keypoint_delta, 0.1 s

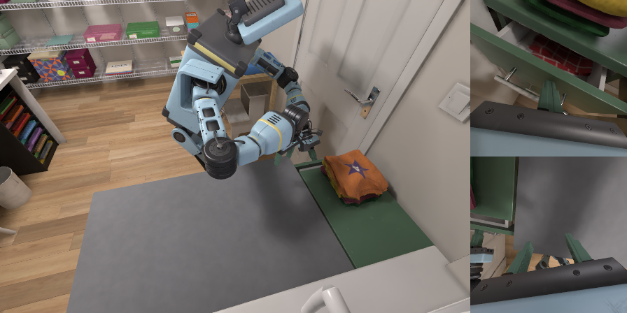R 199 659 609, -4 100 -2, -76 -4 -65, 65. L 418 840 766, 37 68 -63, -86 -1 -51, 0. Base. Camera 1553, 0 73 69, 100 0 0

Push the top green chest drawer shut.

R500500500 L502500490495500497503500501
